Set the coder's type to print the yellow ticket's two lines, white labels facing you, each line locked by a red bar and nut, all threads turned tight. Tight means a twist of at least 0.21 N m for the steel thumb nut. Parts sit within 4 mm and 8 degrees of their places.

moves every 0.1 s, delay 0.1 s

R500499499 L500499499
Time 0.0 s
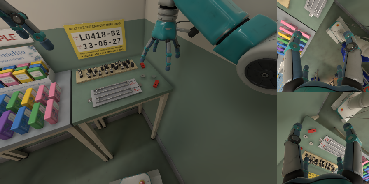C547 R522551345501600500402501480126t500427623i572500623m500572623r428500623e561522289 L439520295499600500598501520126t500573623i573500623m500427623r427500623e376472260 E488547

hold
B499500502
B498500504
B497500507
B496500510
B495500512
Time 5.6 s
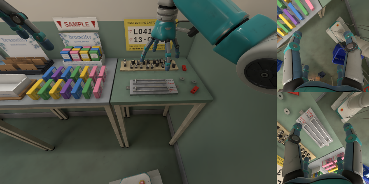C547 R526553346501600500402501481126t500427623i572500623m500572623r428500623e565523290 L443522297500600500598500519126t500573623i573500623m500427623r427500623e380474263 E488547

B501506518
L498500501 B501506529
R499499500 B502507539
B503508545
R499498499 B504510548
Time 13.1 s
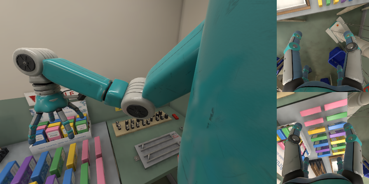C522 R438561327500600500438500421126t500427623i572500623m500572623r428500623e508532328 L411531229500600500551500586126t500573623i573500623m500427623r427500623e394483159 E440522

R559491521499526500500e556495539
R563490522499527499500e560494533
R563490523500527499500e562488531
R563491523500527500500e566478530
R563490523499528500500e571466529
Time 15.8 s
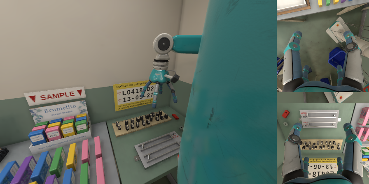C522 R521550357500600500407500536126t500427623i572500623m500572623r428500623e593495345 L411531229500600500551501586126t500573623i573500623m500427623r427500623e394483159 E440522

R500498500e500506501 Le500503500
Re500507501 Le499504501
Re500507501 L500497500e499505501
Re500508501 Le499506501
R501498499e500509502 Le499507501
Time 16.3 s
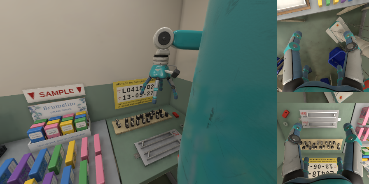C522 R521543353500600500407500536126t500427623i572500623m500572623r428500623e593492342 L411524226500600500551500586126t500573623i573500623m500427623r427500623e394479156 E440522

Re500510502 L501498499e499508501
Re499511502 Le500509501
Re499512502 Le500509502
Re499513502 Le500509502
Re498514502 Le500510502
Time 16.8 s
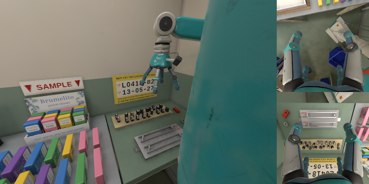C522 R520533354500600500407500536126t500427623i572500623m500572623r428500623e591489344 L410514226499600500550500586126t500573623i573500623m500427623r427500623e393474157 E440522

Re498513502 Le500509502
Re498512502 Le500508502
R501499500e498512502 Le500508502
Re498511502 Le500508502
Re498510502 Le501507501
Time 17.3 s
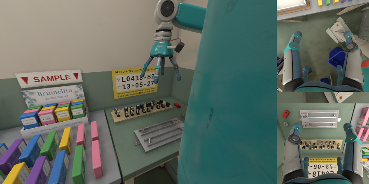C521 R521523353500600500407500536126t500427623i572500623m500572623r428500623e592486344 L411504226500600500551501586126t500573623i573500623m500427623r427500623e393469158 E440522

Re497512503 Le501509502
Re496515503 L501499499e501511503
Re496514503 Le501511503
R501499500e496513503 Le501511503
Re497511502 Le501509503
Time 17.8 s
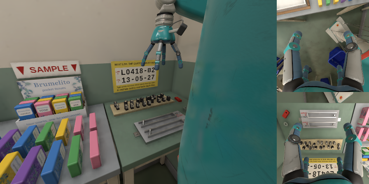C521 R520512354500600500406500535126t500427623i572500623m500572623r428500623e589482347 L412493225500600500550500587126t500573623i573500623m500427623r427500623e395463159 E440522

Re497508502 Le501507502
L501500500
Re498506501 Le500505501
Re498506501 Le500505501
R501501499
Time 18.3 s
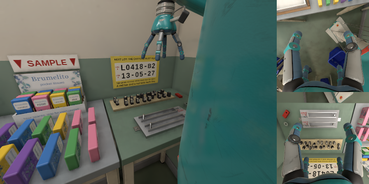C522 R524505356500600500407500536126t500427623i572500623m500572623r428500623e591479349 L414487228500600500551501586126t500573623i573500623m500427623r427500623e397459163 E440522

hold
hold
hold
R500499500
hold
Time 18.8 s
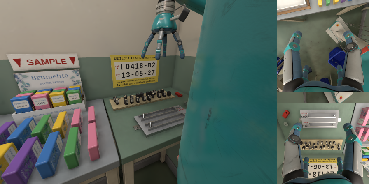C522 R524504356500600500407500536126t500427623i572500623m500572623r428500623e591477349 L414485228499600500551501586126t500573623i573500623m500427623r427500623e397458163 E440522

hold
Ri502500499r498500499
Ri509500496r491500496
Ri512500494r488500494
Ri519500488r481500488
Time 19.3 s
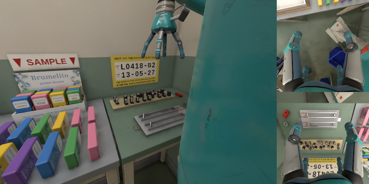C522 R523504356500600500407500536126t500427623i579500620m500572623r421500620e591477349 L414485228500600500551501586126t500573623i573500623m500427623r427500623e397458163 E440522

Ri515500490r485500490
Ri511500492r489500492
Ri506500495r494500495
hold
Rt500501500m500499500
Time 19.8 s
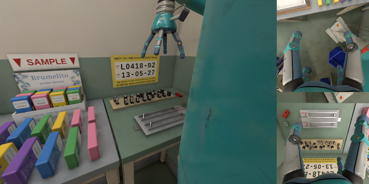C522 R523504356500600500407500536126t500427623i595500609m500572623r405500609e591477349 L414485228500600500551501586126t500573623i573500623m500427623r427500623e397458163 E440522

R500501501t500509500m500491500
R500504502501501500500t500512500m500488500
R498508505501504500500t500511500m500489500e502492498
R497513509500507500500t500508499m500490499e503485497
R496519513500510500500t500506500m500489500e502482497
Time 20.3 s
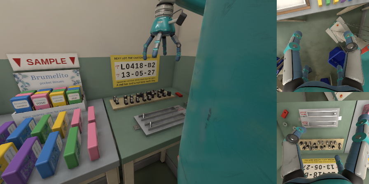C522 R523507357500600500408500540107t500440623i596500609m500560624r404500609e591476348 L414485228500600500551501586126t500573623i573500623m500427623r427500623e397458163 E440522

R494524516500512500500t500505500m500489500
R493526517500513500500t500506500m500488500
R493526518500512501500t500507500m500489500
R493526517500512501500t500508500m500489500e492495504
R493526517500513500500t500508500m500488500
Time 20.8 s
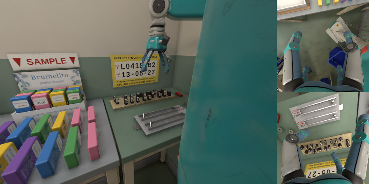C522 R518528369500600500421500561078t500451623i596500609m500542623r404500609e588473350 L413490229499600500551501586126t500573623i573500623m500427623r427500623e396463164 E440522

R493526517500513500500t500508500m500488500
R493525517501512501500t500507500m500487500e487494506
R494524517501512501500t500511500m500487500e491518508
R494526517500513500500t500512500m500494500
R494527517500513500500t500512500m500494500
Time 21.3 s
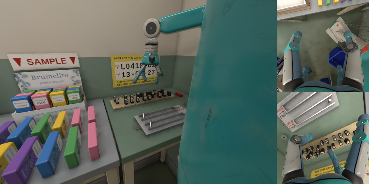C522 R515542379500600500438500578047t500465623i596500609m500525624r404500609e582476354 L413490229499600500551501586126t500573623i573500623m500427623r427500623e396463164 E440522

R493527517500512500500t500513500m500496500
R493527516500512500500t500503499m500492498 L500499499
R493527517500513500500t500512495i497500503m500480491r503500503
R494524516501512500500t500504499i501500500m500495498r499500500
R495520514501510500500t500512496i497500503m500488494r503500503
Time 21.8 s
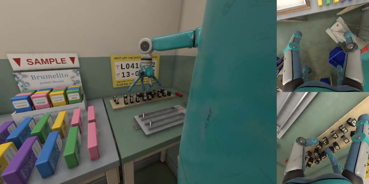C522 R511557388500600500458500591017t500480621i595500609m500511619r405500609e575493357 L413490229499600500551501586126t500573623i573500623m500427623r427500623e396463164 E440522

R496515510500508500500t500497502i501500499m500510504r499500499
R498510506500505500500t500497502
R500505503t500495503
R500500501501501501500
hold
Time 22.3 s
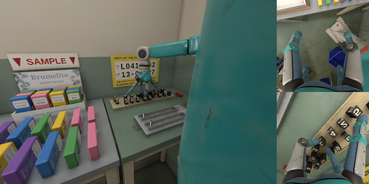C522 R509563391500600500466500594028t500479623i595500610m500520623r405500610e572497357 L413490229500600500551501586126t500573623i573500623m500427623r427500623e396463164 E440522

R501498500500500500500
hold
hold
R500499499
hold
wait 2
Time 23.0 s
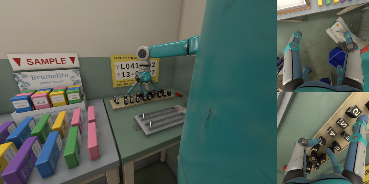C522 R509563391500600500466500594029t500478623i595500610m500521623r405500610e572497357 L413490229500600500551501586126t500573623i573500623m500427623r427500623e396463164 E440522

R503499500
R504500501
R503501501
R502503500
R501507500
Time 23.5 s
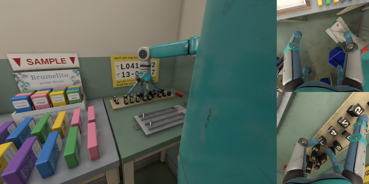C522 R510564392500600500466500594029t500478623i595500610m500521623r405500610e572498357 L413490229500600500551501586126t500573623i573500623m500427623r427500623e396463164 E440522

R501509500
R500508500
R501505499500501500500
R500502499
hold
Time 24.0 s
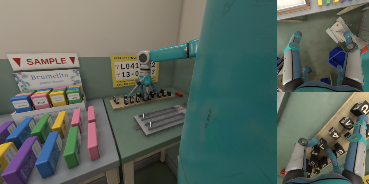C522 R510567392500600500467500594029t500478623i595500610m500521623r405500610e572500357 L413490229500600500551501586126t500573623i573500623m500427623r427500623e396463164 E440522

hold
hold
Rt500505500m500496500
hold
Rt500503500m500498500
Rt500507497i501500499m500490496r499500499
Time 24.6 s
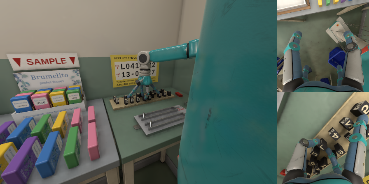C522 R510568392500600500467500594022t500483623i595500610m500518623r405500610e572500357 L413490229500600500551501586126t500573623i573500623m500427623r427500623e396463164 E440522

Rt500501500m500498500
Rt500505498m500493497
Rt500511495i498500501m500486493r502500501
Rt500514493i496500503m500482490r504500503
R501495500t500511494i494500504m500485492r506500504
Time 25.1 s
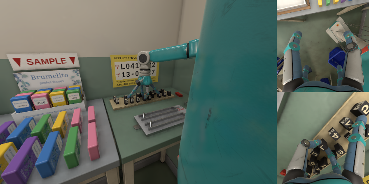C522 R510568392500600500467500594017t500485623i591500613m500516622r409500613e572500357 L413490229500600500551501586126t500573623i573500623m500427623r427500623e396463164 E440522

R501488500t500510495i496500503m500485493r504500503
R501483500t500509496i498500502m500487494r502500501
R501480499t500508496
R502482498m500488494
R506488495500499500500t500507497m500489495r498500499
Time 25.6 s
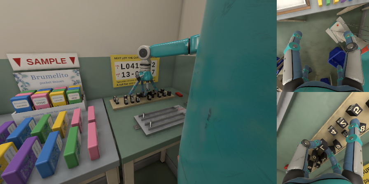C522 R511560391500600500467500594017t500485623i585500617m500516622r418500619e573495357 L413490229500600500551501586126t500573623i573500623m500427623r427500623e396463164 E440522

R513493489i499500501m500490496
R522496482500499500500t500506497i498500501m500491496
R529498477500498500500i499500501
R533499473500498500500t500505498m500492497e522450489
R533499472500498500500t500504498i503500498m500493497r499500499e505423490
